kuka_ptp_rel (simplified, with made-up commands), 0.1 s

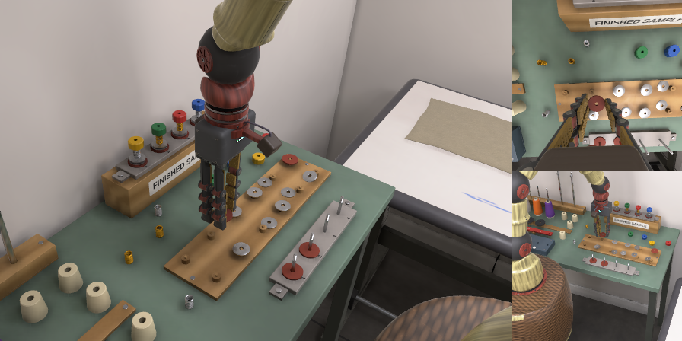R joints 17 13 35 101 0 31 -19, 507 -143 78, 0 0 -100, 3 -100 0, 34. Torso joints 250. Camera 147 349 623, 42 -68 -60, -82 -57 7

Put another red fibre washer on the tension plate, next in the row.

PTP_REL {A1 2.29, A2 -1.19, A3 0.33, A4 1.40, A5 0.00, A6 -0.53, A7 -2.29}
GRIP(28.3)
